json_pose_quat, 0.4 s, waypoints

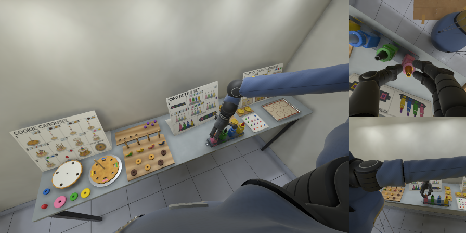R 534 -415 119, 1 1 -100, -56 83 0, 23, tips 0 -23 176, 15 21 178, -15 24 178. Base. Head -15 50. Camera 137 -20 885, 61 -16 -77, -26 -97 0
{"arm": {"position": [0.534, -0.415, 0.119], "rotation": [0.004, -0.291, 0.957, 0.002], "gripper": 0.023, "thumb": [0.000, -0.023, 0.176], "index": [0.015, 0.021, 0.178], "middle": [-0.015, 0.024, 0.178]}, "base": [0.000, 0.000, 0.000], "head": [-0.260, 0.874]}

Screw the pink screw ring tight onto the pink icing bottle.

{"arm": {"position": [0.535, -0.415, 0.119], "rotation": [0.003, 0.098, 0.995, 0.001], "gripper": 0.008, "thumb": [0.000, -0.011, 0.172], "index": [0.015, 0.009, 0.174], "middle": [-0.015, 0.012, 0.174]}, "head": [-0.257, 0.874]}
